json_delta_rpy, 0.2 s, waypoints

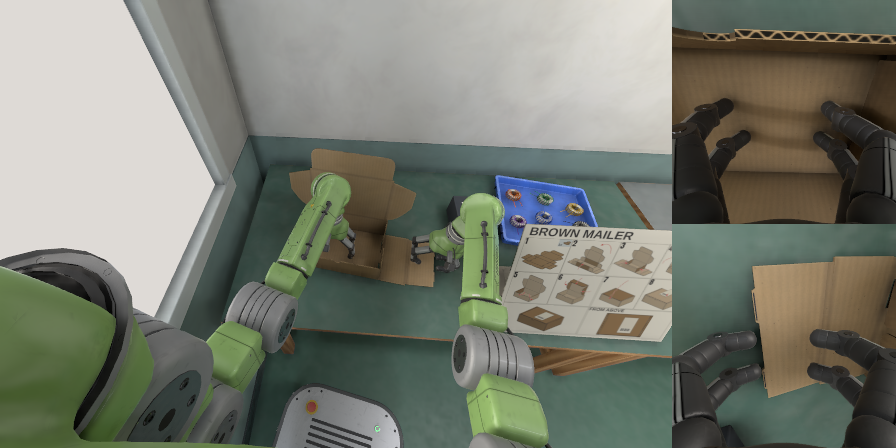R 559 -135 800, -1 23 -97, -4 97 23, 46, tips 18 -31 131, 18 31 131, -18 31 131, -18 -31 131. L 534 148 798, 2 0 -100, -5 100 0, 86, tips 19 44 146, 18 -58 147, -18 -44 147, -18 41 148. Base. Camera 105 18 1524, 57 16 -81, 26 -96 0

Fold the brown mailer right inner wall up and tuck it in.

{"right": {"position": {"x": -1.2, "y": 0.2, "z": 0.3}, "rotation": {"roll": -0.1, "pitch": -0.1, "yaw": 0.0}, "thumb": {"thumb_x": 0.0, "thumb_y": 0.0, "thumb_z": -0.1}, "index": {"index_x": 0.0, "index_y": 0.3, "index_z": 0.1}, "middle": {"middle_x": 0.0, "middle_y": 0.3, "middle_z": 0.1}, "ring": {"ring_x": 0.0, "ring_y": -0.2, "ring_z": 0.0}}, "left": {"position": {"x": -2.1, "y": 0.0, "z": -2.6}, "rotation": {"roll": -0.5, "pitch": 0.1, "yaw": 0.0}, "grip": 0.59, "thumb": {"thumb_x": 0.0, "thumb_y": 0.2, "thumb_z": 0.0}, "index": {"index_x": 0.0, "index_y": 13.0, "index_z": -1.0}, "middle": {"middle_x": 0.0, "middle_y": -0.4, "middle_z": 0.0}, "ring": {"ring_x": 0.0, "ring_y": 2.0, "ring_z": 0.0}}, "base": {"forward": -0.1, "left": 0.2, "turn_left": 0.0}}
